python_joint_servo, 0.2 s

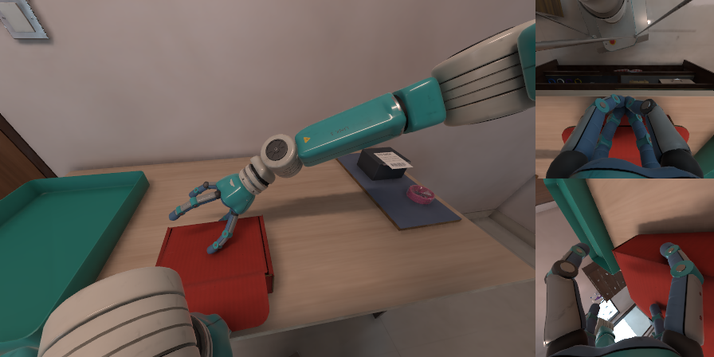R joints 52 34 -84 81 -60 19 1, 437 -4 899, 10 82 -57, -95 -10 -30, 120, tips 0 -66 123, 67 0 123, 0 67 123, -66 0 123. L joints 22 12 -71 109 19 -100 22, 223 25 849, 10 -3 -99, -51 86 -7, 0, tips 0 6 124, 8 0 124, 0 -7 123, -7 0 125. Torso joints 592. Base. Head -23 38. Camera 155 -34 1200, 73 -31 -61, -39 -92 0
right.servo_j([0.911, 0.590, -1.463, 1.421, -1.052, 0.334, 0.023])
right.gripper.move(0.120)
right.move_thumb(0.000, -0.066, 0.123)
right.move_index(0.067, 0.000, 0.123)
right.move_middle(0.000, 0.067, 0.123)
right.move_ring(-0.066, 0.000, 0.123)
left.servo_j([0.382, 0.211, -1.244, 1.909, 0.328, -1.750, 0.385])
left.gripper.move(0.000)
left.move_thumb(0.000, 0.006, 0.124)
left.move_index(0.008, 0.000, 0.124)
left.move_middle(0.000, -0.007, 0.123)
left.move_ring(-0.007, 0.000, 0.125)
torso.move(0.592)
base.move(0.000, 0.000, 0.000)
head.move(-0.406, 0.660)

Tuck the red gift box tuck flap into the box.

right.servo_j([0.910, 0.591, -1.466, 1.424, -1.050, 0.324, 0.036])
right.move_thumb(0.000, -0.067, 0.123)
right.move_index(0.066, 0.000, 0.123)
left.servo_j([0.392, 0.206, -1.233, 1.892, 0.334, -1.741, 0.375])
left.move_thumb(0.000, 0.000, 0.121)
left.move_index(0.001, 0.000, 0.121)
left.move_middle(0.000, -0.001, 0.120)
left.move_ring(0.000, 0.000, 0.121)
